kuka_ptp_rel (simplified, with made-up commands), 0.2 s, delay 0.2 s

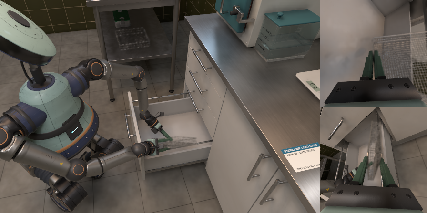R joints 48 -18 -85 46 -118 20 36, 425 310 444, 24 80 -55, 47 -59 -65, 34. L joints 28 60 -108 71 -64 -42 51, 361 465 266, 78 7 -62, 60 -34 72, 4. Torso joints 6. Camera 790 -364 1508, -37 60 -71, 85 53 1

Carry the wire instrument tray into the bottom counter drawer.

R: PTP_REL {A1 -0.09, A2 -0.03, A3 0.11, A4 0.32, A5 -2.01, A6 0.38, A7 2.09}
R: GRIP(56.6)
L: PTP_REL {A1 0.03, A2 0.03, A3 -0.04, A4 0.06, A5 0.04, A6 -0.04, A7 -0.05}
L: GRIP(0.0)
